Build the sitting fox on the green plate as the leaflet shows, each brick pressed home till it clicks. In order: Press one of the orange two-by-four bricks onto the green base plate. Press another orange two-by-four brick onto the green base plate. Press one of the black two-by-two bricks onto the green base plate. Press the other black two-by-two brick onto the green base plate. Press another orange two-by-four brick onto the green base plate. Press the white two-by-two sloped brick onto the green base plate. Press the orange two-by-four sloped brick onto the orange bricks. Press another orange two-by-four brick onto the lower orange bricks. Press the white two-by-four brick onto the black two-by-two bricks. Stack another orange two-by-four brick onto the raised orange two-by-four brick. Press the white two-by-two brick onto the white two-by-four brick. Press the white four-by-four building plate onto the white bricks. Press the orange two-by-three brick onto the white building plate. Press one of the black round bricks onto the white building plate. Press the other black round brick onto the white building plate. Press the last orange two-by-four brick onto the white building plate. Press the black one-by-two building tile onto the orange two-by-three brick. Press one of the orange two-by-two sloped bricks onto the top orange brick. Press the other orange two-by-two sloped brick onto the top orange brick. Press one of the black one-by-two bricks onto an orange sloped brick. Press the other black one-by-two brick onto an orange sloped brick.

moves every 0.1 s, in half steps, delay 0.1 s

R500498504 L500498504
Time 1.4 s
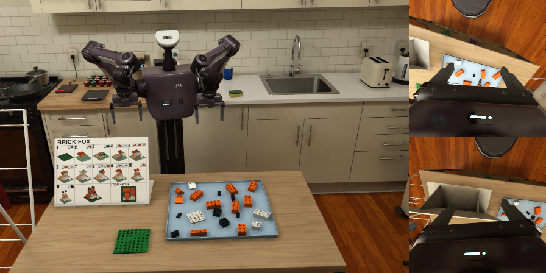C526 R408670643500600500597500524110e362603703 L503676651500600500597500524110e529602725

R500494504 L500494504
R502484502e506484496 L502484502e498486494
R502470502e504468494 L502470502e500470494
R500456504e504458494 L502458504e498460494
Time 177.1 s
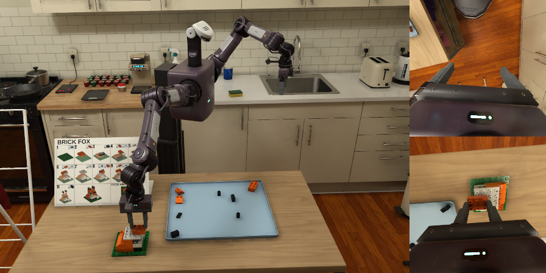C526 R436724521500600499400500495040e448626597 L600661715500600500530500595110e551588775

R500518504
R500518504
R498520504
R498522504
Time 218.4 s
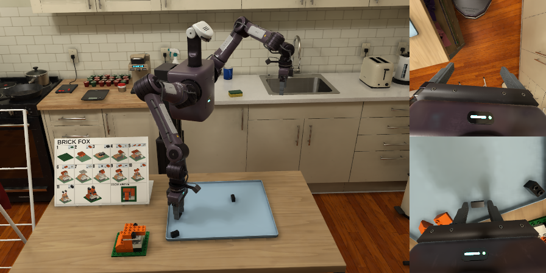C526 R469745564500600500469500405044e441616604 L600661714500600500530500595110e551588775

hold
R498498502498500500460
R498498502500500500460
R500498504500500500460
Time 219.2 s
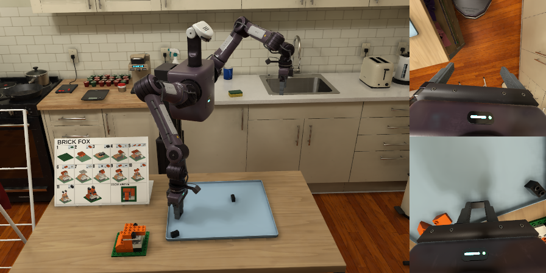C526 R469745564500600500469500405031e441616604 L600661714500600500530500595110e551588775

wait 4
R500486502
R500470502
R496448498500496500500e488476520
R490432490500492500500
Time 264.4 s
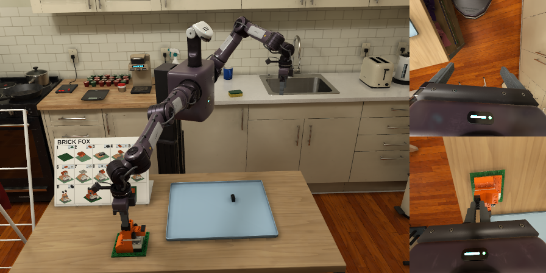C526 R426714513500600500497500600008e454641592 L600661715500600500530500595110e551588775

R498510506
R498512506
R498512506
R498512506
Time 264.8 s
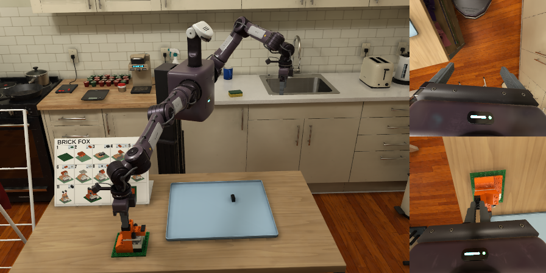C526 R426715513500600500497500600008e453641592 L600661715500600500530500595110e551588775

hold
hold
R498504506
R498496506502500500510
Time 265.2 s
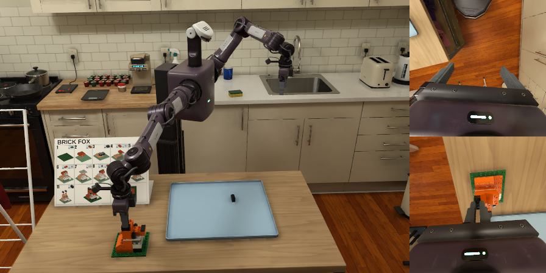C526 R426715513500600500497500600008e453641592 L600661715500600500530500595110e551588775

R498494506500500500508
hold
hold
R500494506500500500500
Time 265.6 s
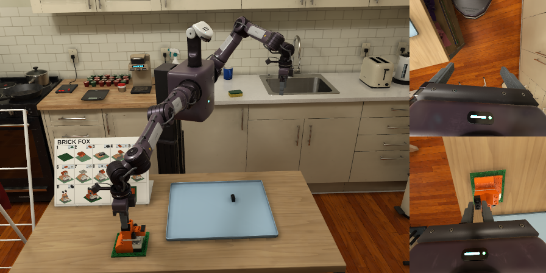C526 R426714513500600500497500600018e453641592 L600661714500600500530500595110e551588775

R500484506500498500500
R504472508500494500512
R520464518500486500500
R534466534500480500500
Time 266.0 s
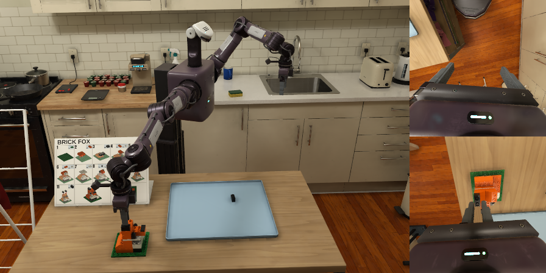C526 R428710514500600500492500600016e454636593 L600661714500600500530500595110e551588775

R540478540500480500500
R540494540500480500500
R538502540502480500500
R540504540500480500500e456466526
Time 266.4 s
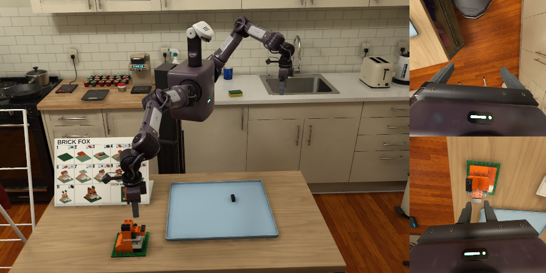C526 R437707522500600500476500597028e447628597 L600661715500600500530500595110e551588775

R554510549500476500500e452462534
R573514563500468498500
R585516571500462500500
R587516571502462500500
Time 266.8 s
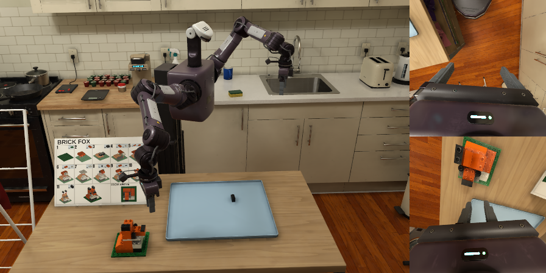C526 R452710534499600499455500589028e436620606 L600661715500600500530500595110e551588775

R587518569502462498500
R587518569502462498500
R585516569500462500500
R585516571500460500500
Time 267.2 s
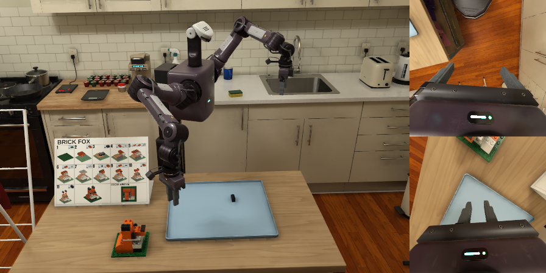C526 R469714546500600500434500575028e433618608 L600661714500600500530500595110e551588775

R585516571500462498500
R585516569502462498500
R585516569502462500500
R583518567500462500500
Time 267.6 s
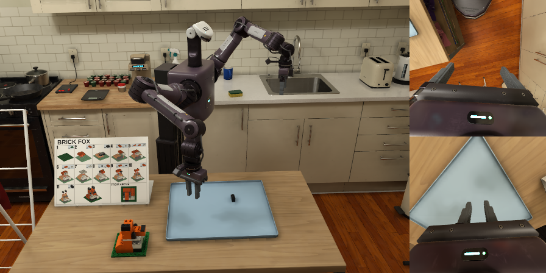C526 R490718563500600500413500549028e436620606 L600661715500600500530500595110e551588775

R583518567500462500500
R583516569500462500500
R585516569500462498500e544540466
R583516567500462498500e554536465
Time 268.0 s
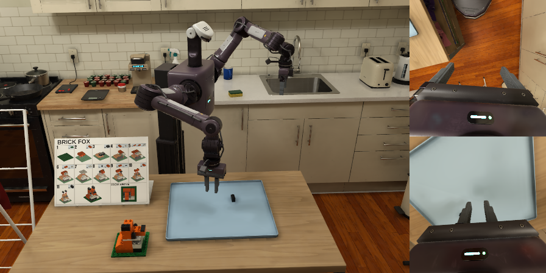C526 R506722576500600500403500525028e440625601 L600661714500600500530500595110e551588775

R579520565500464500500e560544465
R573526561500466500500e554582465
R548524542500476500500
R522514518500488498500
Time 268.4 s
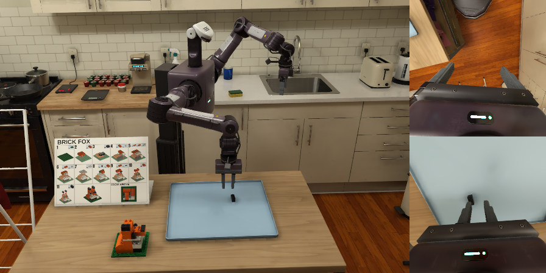C526 R523727589500600500400500499028e452636594 L600661715500600500530500595110e551589775

R506508508500494498500
R494506500498500498500e504478500
R498506500498500500500e524418504
R512510514500492500500e550402508
